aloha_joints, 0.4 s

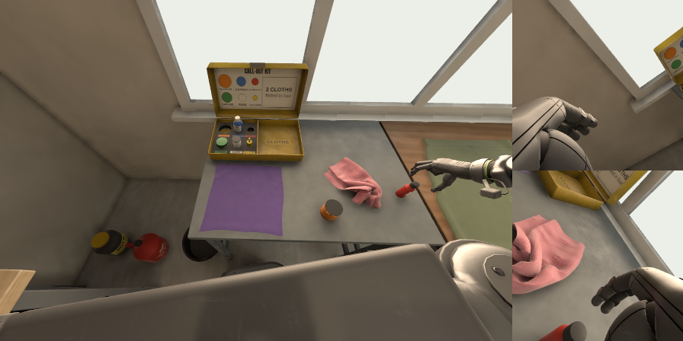R joints 73 108 -101 86 137 -42 -69, 321 -600 109, 0 0 -100, 94 34 0, 58, tips 13 4 105, 20 74 106, 6 75 105, -9 34 56, -18 32 50. L joints 4 137 20 89 130 -73 14, 446 352 565, 0 0 -100, -100 0 0, 81, tips 13 10 103, 18 -89 104, 3 -90 105, -11 -90 102, -24 -88 86. Torso joints 737. Base. Head -9 56. Camera 121 -12 595, 55 -8 -83, -15 -99 0
[0.066, 2.383, 0.355, 1.545, 2.271, -1.269, 0.249, 1.00, 0.013, 0.010, 0.103, 0.018, -0.089, 0.104, 0.003, -0.090, 0.105, -0.011, -0.090, 0.102, -0.024, -0.088, 0.086, 1.275, 1.882, -1.758, 1.499, 2.388, -0.738, -1.201, 0.72, 0.013, 0.004, 0.105, 0.020, 0.074, 0.106, 0.006, 0.075, 0.105, -0.009, 0.034, 0.056, -0.018, 0.032, 0.050, 0.737, 0.000, 0.000, 0.000, -0.149, 0.981]

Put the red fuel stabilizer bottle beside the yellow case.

[0.065, 2.383, 0.355, 1.545, 2.272, -1.269, 0.249, 1.00, 0.013, 0.010, 0.103, 0.018, -0.089, 0.104, 0.003, -0.090, 0.105, -0.011, -0.090, 0.102, -0.024, -0.088, 0.086, 1.279, 1.863, -1.791, 1.493, 2.406, -0.710, -1.219, 0.67, 0.013, 0.006, 0.105, 0.020, 0.072, 0.106, 0.006, 0.071, 0.105, -0.009, 0.034, 0.056, -0.018, 0.032, 0.049, 0.737, 0.000, 0.000, 0.000, -0.149, 0.980]
